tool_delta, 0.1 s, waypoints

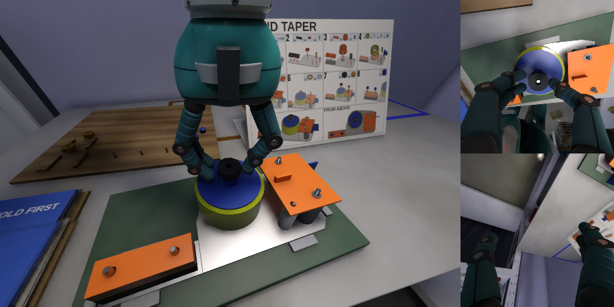R 331 -21 6, 26 94 22, -66 0 75, 126, tips 0 -75 146, 12 74 147, -12 74 147. L -3 143 148, -1 100 0, 100 1 3, 35, tips 0 27 146, 12 -26 147, -12 -25 146. Base. Head 28 40. Camera 255, 0 64 77, 100 0 0

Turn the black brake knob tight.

R501500500500500499500 L501501500500498395499t500500500i500500500m500501500 B500500500 E500500
